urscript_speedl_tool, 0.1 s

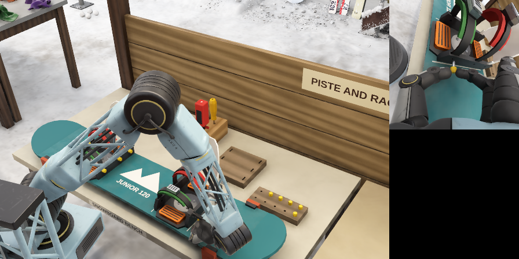R -49 1148 1097, -34 55 76, 58 -52 63, 7, tips 0 -17 158, 30 110 169, 0 13 160, -30 110 169. Base. Camera 1239, -4 58 81, 100 6 0

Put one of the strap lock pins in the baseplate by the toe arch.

speedl(in_tool([0.009, -0.011, -0.005, 0.05, -0.01, -0.03]), a=5)
rq_move(255)
set_thumb([0.000, 0.000, 0.000])
set_index([0.000, 0.000, 0.000])
set_middle([0.000, 0.000, 0.000])
set_ring([0.000, 0.000, 0.000])
set_base([0.000, 0.000, 0.00])
